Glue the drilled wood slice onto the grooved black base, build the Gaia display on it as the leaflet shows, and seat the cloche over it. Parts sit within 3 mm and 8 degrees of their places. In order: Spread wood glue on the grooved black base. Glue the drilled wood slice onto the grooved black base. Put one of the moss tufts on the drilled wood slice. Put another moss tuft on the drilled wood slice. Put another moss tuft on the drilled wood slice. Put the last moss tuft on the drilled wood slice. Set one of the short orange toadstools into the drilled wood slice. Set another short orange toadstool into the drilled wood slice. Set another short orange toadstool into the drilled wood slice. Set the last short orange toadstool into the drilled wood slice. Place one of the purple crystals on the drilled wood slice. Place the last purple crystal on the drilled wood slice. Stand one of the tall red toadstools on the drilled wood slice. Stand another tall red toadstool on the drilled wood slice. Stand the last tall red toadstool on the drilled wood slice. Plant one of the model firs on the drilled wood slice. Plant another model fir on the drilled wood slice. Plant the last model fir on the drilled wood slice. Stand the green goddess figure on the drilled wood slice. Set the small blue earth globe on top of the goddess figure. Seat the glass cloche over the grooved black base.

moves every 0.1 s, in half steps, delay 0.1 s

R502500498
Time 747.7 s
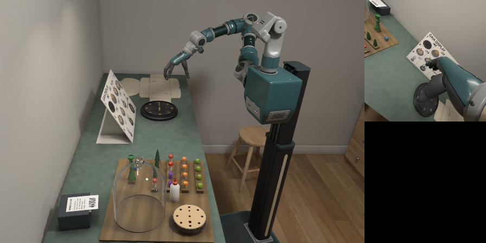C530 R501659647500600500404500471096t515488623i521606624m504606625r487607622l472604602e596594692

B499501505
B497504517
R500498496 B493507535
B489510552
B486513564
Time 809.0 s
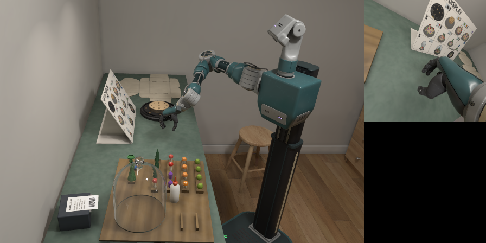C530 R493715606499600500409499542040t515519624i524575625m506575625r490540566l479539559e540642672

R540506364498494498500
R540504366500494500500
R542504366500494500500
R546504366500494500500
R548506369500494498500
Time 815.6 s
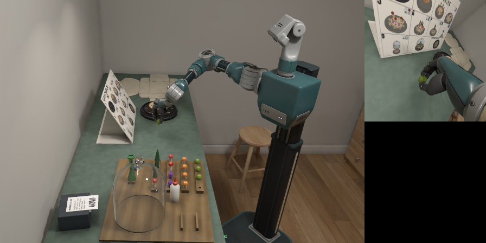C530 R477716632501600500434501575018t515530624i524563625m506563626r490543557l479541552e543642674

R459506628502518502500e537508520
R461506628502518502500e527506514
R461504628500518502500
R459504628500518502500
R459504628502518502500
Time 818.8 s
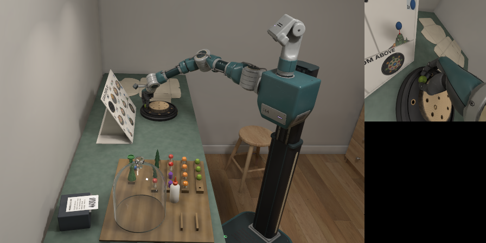C530 R454729702503600500462501593018t515530624i524563625m506563626r490543557l479541552e538642670

R504508498
R504506496
hold
R504498498
hold
hold
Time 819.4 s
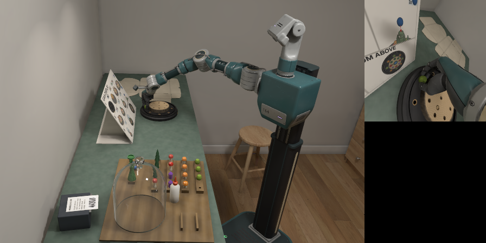C530 R454731701503600500462501593017t516530624i524563625m507563625r490543557l479541552e537642669

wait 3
R506498498
hold
hold
R504498498
hold
Rt500505499i499498500m500498500
Rt500501500i500499500m500499500
Rt500499500i500501500m500501500
Rt500498500i500502500m500502500
Rt500498500i500503500m500502500
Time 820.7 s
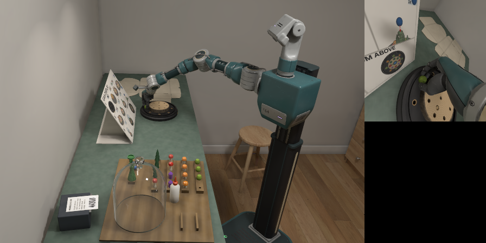C530 R455731702503600500462501593020t516529625i524564625m507564625r490543557l479541552e537642669

Rt500498500i500503500m500503500
Rt500493500i500507500m500507500r500499502l500499502
Rt500491500i500508500m500509500r500500504l501498503
Rr500499504l500499505
Rl500499504
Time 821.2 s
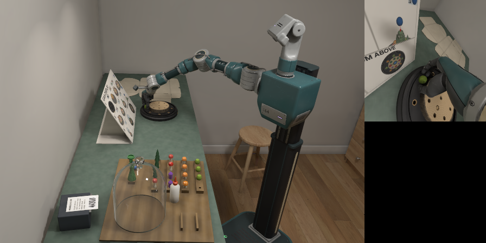C530 R455731702503600500462501593036t515521625i524573625m507573625r490542560l479539554e537642669

Rr500500502l500499503
Rr500500502l500500502
R504490498l501500502
R504472494r500500502
R509458482500496500500r500500502
R518448457500492500500l500500501
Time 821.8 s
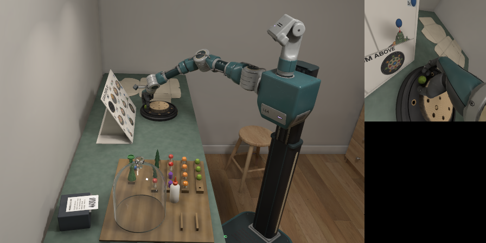C530 R454729702503600500462501593041t515519625i524574625m507575626r490542563l479539559e538642670

R528452427500486500500r500499501
R536466398500482502500r500499501
R541484378500478500500
R545494370498476500500r500499501
R546500368498476500500
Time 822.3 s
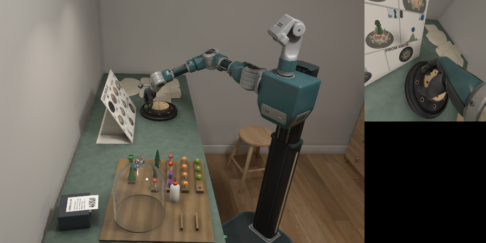C530 R461719683502600501451500587041t515519625i524574625m507575626r490541565l479539560e550641678

R547502371498476500500
R548502371498474498500
R549500371498474498500
R549500371498476500500
R549500371500476500500e471502484
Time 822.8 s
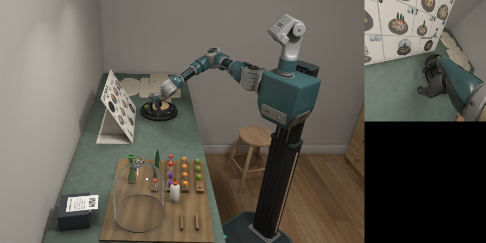C530 R473719651501600501434500575041t515519625i524574625m507575626r490540566l479539560e551640678

R549500373500476500500e463506480
R549500373498476498500
R551500375498476498500
R553500375500476500500
R553500375500476500500
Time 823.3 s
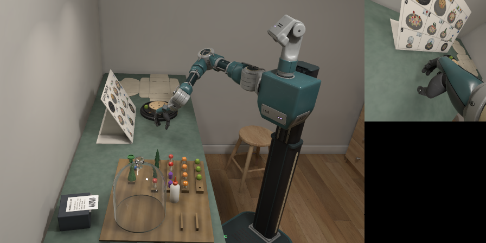C530 R485719619501600501420501559041t515519625i524574625m507575626r490540566l479539560e541640672

R553498375498476500500
R555498377498476500500e426506426
R557498377500476500500e423504411
R557498377500474500500e425502404
R559500379500474500500
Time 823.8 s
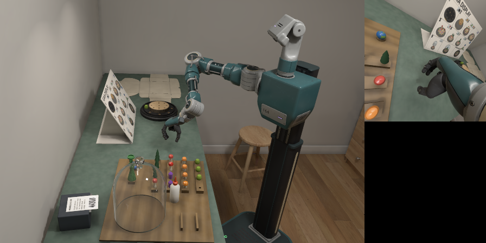C530 R498719587500600501409500541041t515519625i524574625m507575626r490540566l479539560e522642654

R561500381500476500500
R567500382500476500500
R569498384498476500500e459514375
R573500386498476500500e469514372
R574502392500476500500e481516369
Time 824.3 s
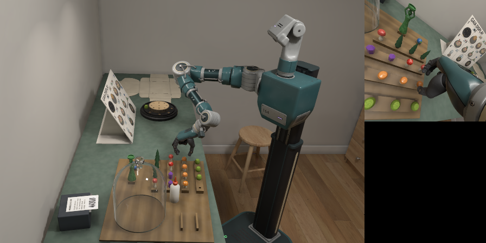C530 R514719557500600501402500521041t515519625i524574625m507575626r490540566l479539560e507646623

R572506402500478500500e493524381
R563512419498482500500e502522402
R545524445498488500500
R528528470
R513518489500498500500
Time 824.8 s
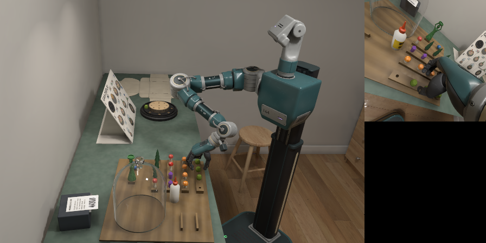C530 R530722535500600500400500504041t515519625i524574625m507575626r490540566l479539560e506651595

hold
hold
hold
R502498498
R500498498
R498500500
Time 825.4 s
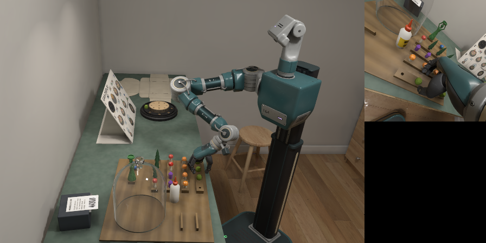C530 R531724533500600500400500503041t515519625i524574625m507575626r490540566l479539560e506653593

R500500500
hold
hold
Re498488498
Re497472490
Re497458480
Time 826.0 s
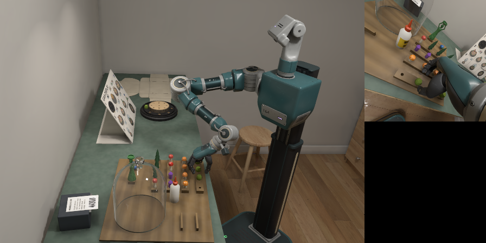C530 R531725533500600500400500503041t515519625i524574625m507575626r490540566l479539560e506652593

Re497450476
R502498500e499460482
Re500480492
hold
hold
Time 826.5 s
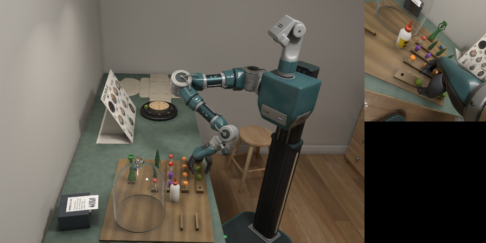C530 R531724533500600500400500503041t515519625i524574625m507575626r490540566l479539560e506643588

hold
hold
R504516500t500503500i500498500m500497500
R504532500t500506500i500495500m500494500
R504536500
R502528500t500502500i500499500m500499500
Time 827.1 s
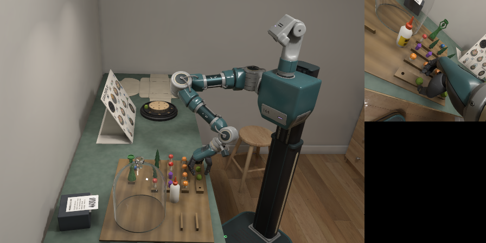C530 R531728533500600500400500503036t515521625i524572625m507572626r490540566l479539560e506646587

R502518500t500506499i499497500m500497499r500500499l500500499
R502510500t499501500i500498500m500499500r499500500l501500500
Rt500504499m500497499r500500499l500500499
Rt500499500m499500500r500500501l501500500
Rt500499500m500501500
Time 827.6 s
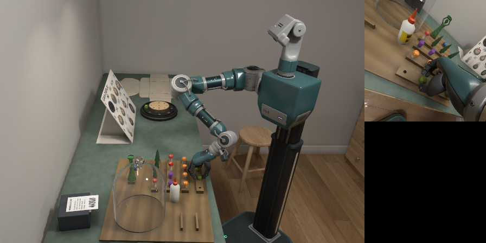C530 R531732533500600500400500503025t515527624i524568625m506567625r490540565l479539559e506648587

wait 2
Rt500504500i500495500m500496500
hold
Rt500504500i500495500m500495500
Rt500504500i500495500m500495500
Rt500499500i500495500m500495500
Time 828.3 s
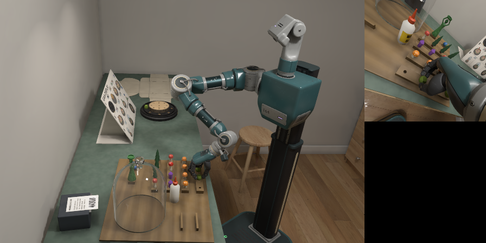C530 R531732533500600500400500503020t515529624i524563625m507564625r490540566l479539559e506648587

Rt500501500i499499500m500499500
Rt500507498i499499499m500499499r500500498l500500499
Rt501511498i499499499m500499499r500500497l500500497
R502490500t501509498i500497499m500498499e496486504
R500470502i499495499m499495498r500500497l501500497e493472510
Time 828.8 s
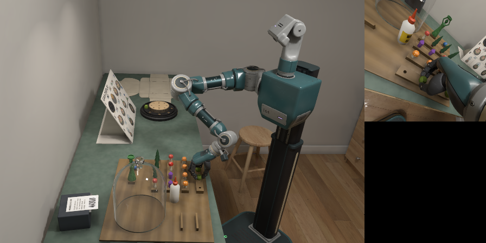C530 R531732533500600500400500503018t515531624i524563626m507564626r490540564l479539558e506648587

R489448511500498500500r500500497l501501497
R470434526
R447436551500496500500r500500497l500500498
R426448574500494500500t500508498l500500498e500450638
R417464593500494500500e515460663
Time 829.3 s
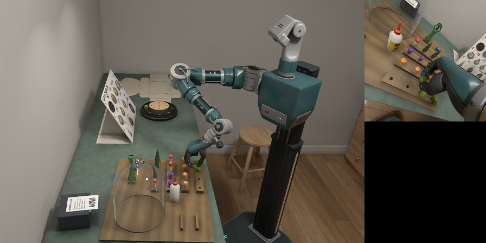C530 R523719540500600500400500501017t515530624i523562626m506563625r490540560l479539554e504639598

R418476605500494500500r500501498l500501499e535492684
R425484612500492500500e557514694
R433488620500492500500e583528691
R441492627500492500500r499501499l500501499
R450500631500492502500
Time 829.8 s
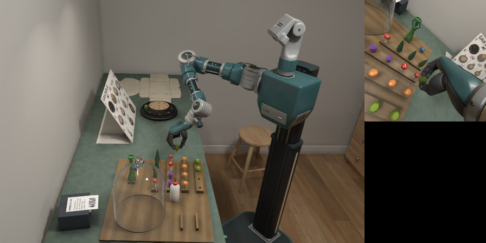C530 R503714568501600500400501494017t515530624i523562626m506563625r490541558l479540552e515637643

R456498632500492502500
R460502632500492502500r500502499
R462504634500494500500
R462506636500494500500e630514572
R464506636500492500500e617508553
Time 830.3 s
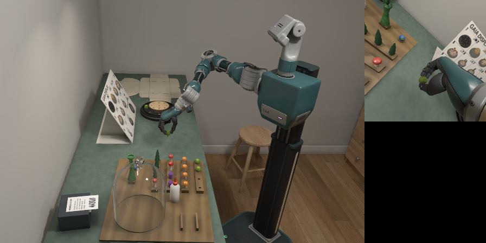C530 R491715602501600500401501488017t515530624i523562626m506563625r490543557l478541552e547643676

R468506634500492502500e602500538
R470508637500492502500e581490525
R472508637500492502500e565482518
R474508637502492502500e547476513
R476508637502492500500e530474508
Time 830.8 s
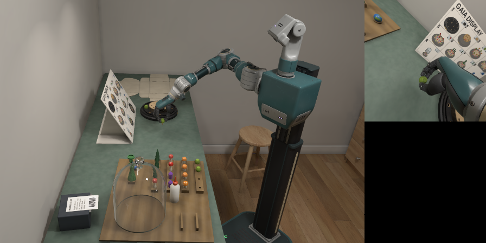C530 R483716637500600499402500481017t515530624i523562626m506563625r490543557l478541552e571642685

R478508637502492500500e518482505
R480508637500492500500e512498503
R484512631500492502500e506526500
R487514619500492502500e502542500
R491520594e492546498
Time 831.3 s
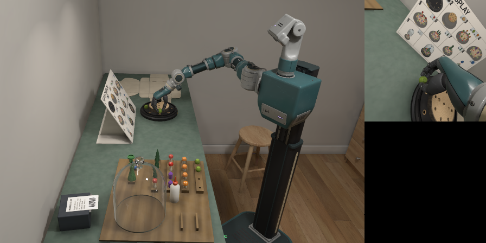C530 R477719671500600499403500475017t515530624i523562626m506563625r490543557l478541552e576640687

R496530562502496500500
R498524530
R501516510
hold
hold
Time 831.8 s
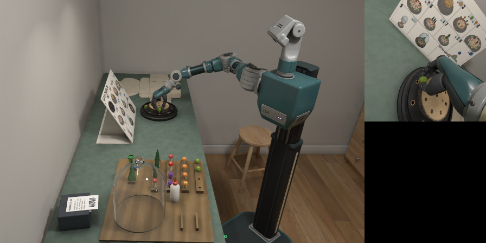C530 R476725684500600500404500472017t515530624i523562626m506563625r490543557l478541552e576648686

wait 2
R500498496
hold
R500498496
hold
R500500496
Rt499508498m501496499
hold
R502502496
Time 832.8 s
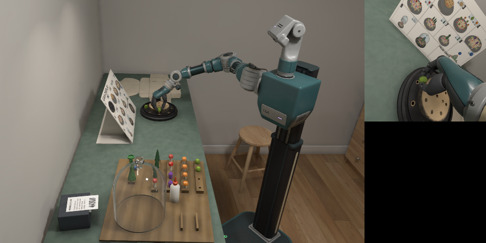C530 R476725683500600500404500472017t515530624i523562626m506563625r490543557l478541552e575647686

R504506496
R504510496498500500500
R504512498
R502512498
R502510498t502508498m499495498
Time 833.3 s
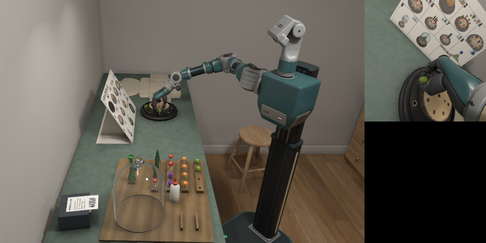C530 R476727683500600499404500472017t514530624i523562626m507564626r490543557l478541552e575649686

R500510496
R500510496
R500510498
R502512498
hold
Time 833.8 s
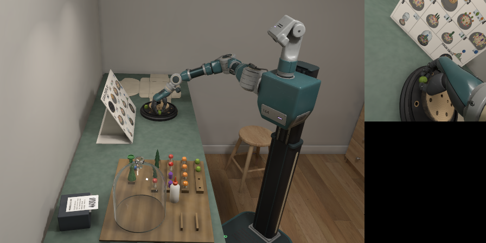C530 R476730683500600499404500472017t514530624i523562626m506563625r490543557l478541552e575650686

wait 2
Rt501506499i500497499m500497499
Rt500502500i500499500m500499500
Rt500499500i500501500m500501500
Rt500499500i500502500m500502500
R500502498t500498500i500502500m500502500
Rt500498500i500503500m500503500
Rt500494500i500508500m500506500r500499502l500499502
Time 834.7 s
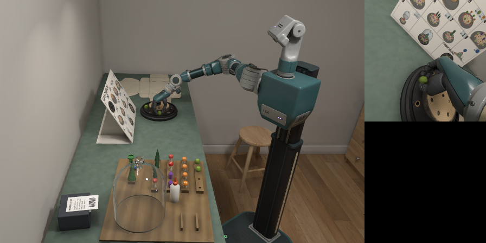C530 R476731683500600499404500472021t514528625i524563626m506565625r490543557l478541552e574650686

Rt500491500i500511500m500509500
Rt501493500r500498506l500498505
Ri500504500r500499504l500500504
Rl500500503
Rr500500502l501500502
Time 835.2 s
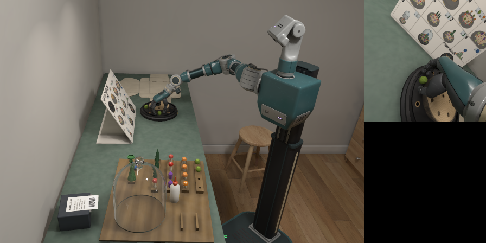C530 R476731683500600499404500472040t515519625i524575626m506574625r490541562l478539556e574651686

R502494496r500500502
R503478490r500500502l500500502
R503462478r500500502l500500502
R507456450500504500500
R510462422500508500500
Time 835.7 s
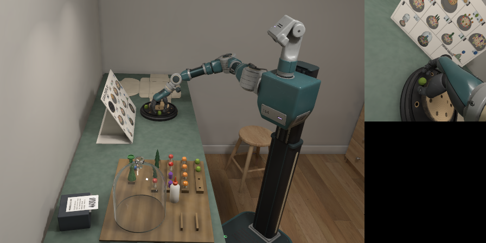C530 R476727682500600499404500472040t515519625i524575626m506575625r490541564l478540559e575648686

R514476395502512500500r500499501e488442499
R515488379500514498500e480452497
R520494367498514498500e478486497
R522498365500516498500
R526496363500516500500
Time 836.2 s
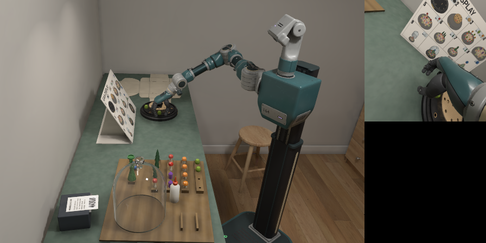C530 R480722656501600499402501481040t515519625i524575626m506575625r490540566l478539560e574637686

R528496363500516502500e468540492
R530496363500516502500e453538487
R532496364500516500500e429528478
R536496366500516498500
R538496368500516500500
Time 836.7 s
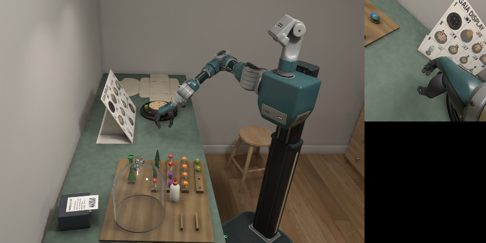C530 R487721622500600500400500495040t515519625i524575626m506575625r490540566l478539560e564645683

R540496368500516500500e366476434
R544498368500516500500
R550500369500516498500
R551498371500516498500
R559496375500516498500
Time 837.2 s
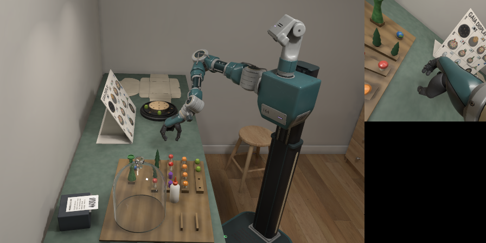C530 R498721589500600500400500509040t515519625i524575626m506575625r490540566l478539560e531641664

R569496380500516500500
R583496389502514500500
R590498395500514500500e439516334
R591504409500512500500e461520340
R586508425500512500500e480528359
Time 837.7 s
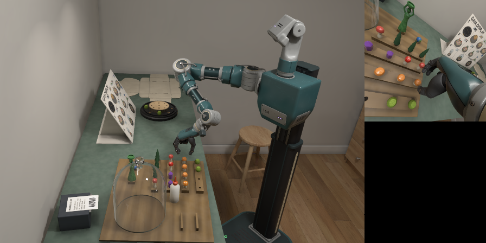C530 R516720560500600500402500522040t515519625i524575626m506575625r490540566l478539560e507643624

R569518448500508498500e496534398
R546526467500506498500e502530434
R523520485
hold
hold
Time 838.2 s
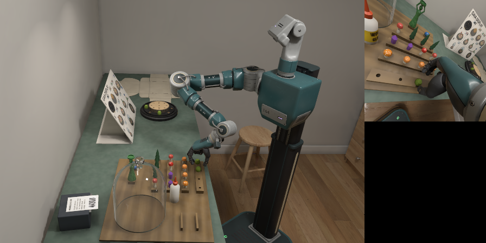C530 R530724548500600500404500529040t515519625i524575626m506575625r490540566l478539560e505650599

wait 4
R504500500
hold
hold
R502500500
hold
hold
R502516502500500502500t500506500i500494500m500495500
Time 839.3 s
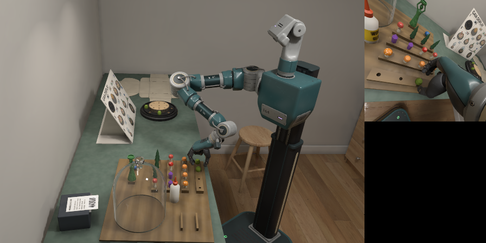C530 R530725548501600500404501529040t515519625i524575626m506575625r490540566l478539560e505650600

R502530502
R502536502m500495500
R502528502t500504499i500497499m500498499
R502518500t500501500i500499500m500499500
R504510500
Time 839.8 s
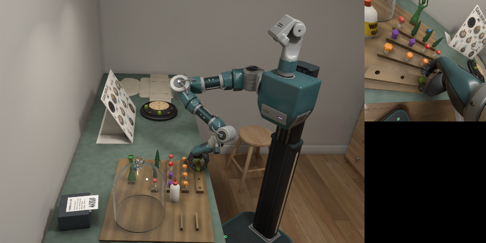C530 R530731549500600500404500529027t515526624i524568625m506569625r490540566l478539560e506654599

hold
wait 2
Rt500506500i500494500m500495500
hold
Ri500493500m500495500
Rt500500499m500495500
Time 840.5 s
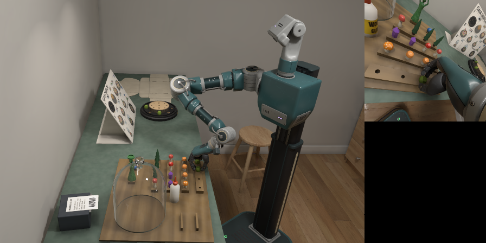C530 R530732549500600500404500529020t515529625i524564626m506565626r490540566l478539560e506655599

Ri500499499m500494499
Rt500504499i500497499m500499499
Rt501510498i499496499m500499499r500501498l501500498
Rm500500499r500500497
R502488500t501508499m500498499r500500497l501500497
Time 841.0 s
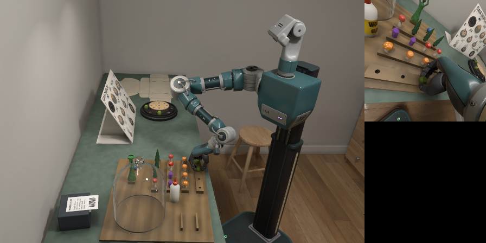C530 R530732549500600500404500529018t515529624i524562626m506563625r490540566l479539559e506655599

R500470500r500500497
R489448509t500506499i499495499m500497499r500500497l500500498e495462524
R473434524e495446550
R449438547t501507498r500501498l500500498
R426454574i500495498l500501498
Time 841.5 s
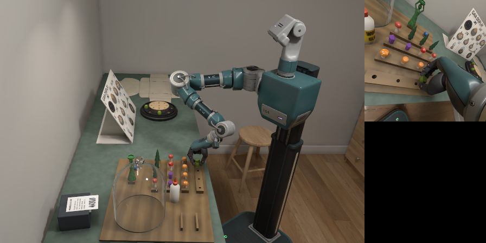C530 R527723551500600500404500529018t515530625i524562626m506563625r490540561l479540556e505648604

R412474593r500501498
R412488605l500501499e551472665
R420498610t501508498m500497499r499501498l500501499e569486660
R427500614500498500500t501509498i499495499m500496499l500501498e587498653
R437498621e604506646
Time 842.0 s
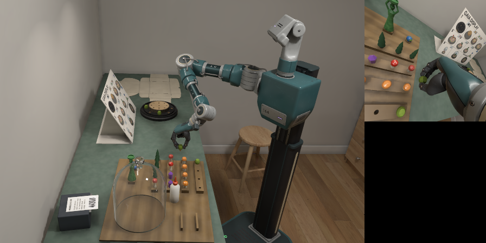C530 R506717573500600500404500529017t515530624i525561626m506563625r490541559l478541553e514640642

R447498627r500501499
R454500632t502509498r500501499
R458500632500498502500
R462498632e632516582
R466498634
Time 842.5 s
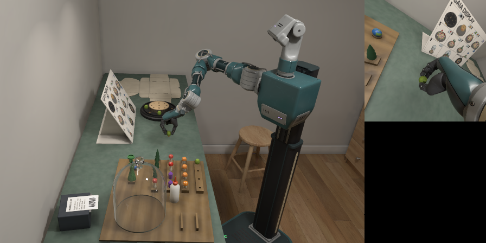C530 R492717605501600500404501527017t515530625i525562626m506563626r490543557l478542552e542642673

R468498634
R470500637
R472500637500498502500e583496525
R472498637e569494518
R476498637e551492511
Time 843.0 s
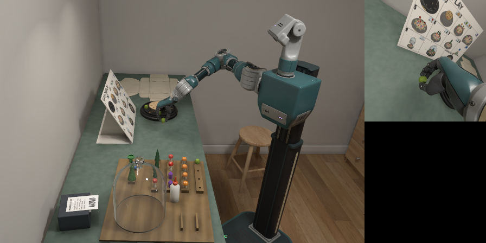C530 R483717640500600500404500526017t515530625i525562626m506563626r490543557l478542552e568643685

R478498635e532486506
R480500635e522482505
R480498637e508484502
R482498637502498500500e498488500
R484498637e490494499
